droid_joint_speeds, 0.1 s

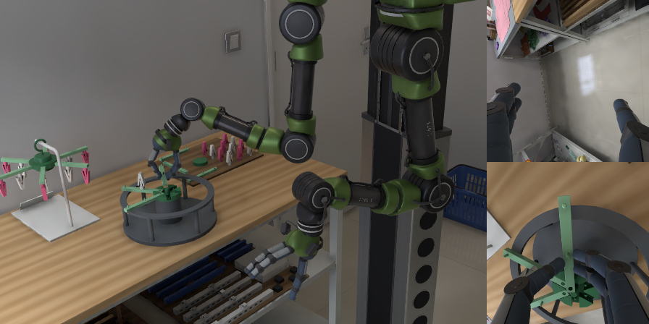R joints 38 -3 117 22 -66 154, 464 -458 138, 20 -4 -98, -96 21 -21, 10, tips 0 -13 145, 12 15 147, -12 14 147. L joints 0 -20 130 0 -105 0, 431 221 124, 71 0 -71, -71 0 -71, 126, tips 0 75 145, 12 -74 147, -12 -74 147. Torso joints 695. Base. Camera 967 1251 955, -38 -83 -41, -90 44 -5

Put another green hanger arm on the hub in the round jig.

[-0.01, -0.02, -0.06, 0.01, 0.07, -0.03, 1.00, 0.000, 0.000, 0.000, 0.000, 0.000, 0.000, 0.000, 0.000, 0.000, 0.00, 0.00, 0.00, 0.00, 0.00, 0.00, 0.00, 0.000, 0.000, 0.000, 0.000, 0.000, 0.000, 0.000, 0.000, 0.000, 0.000, 0.000, 0.000, 0.00]
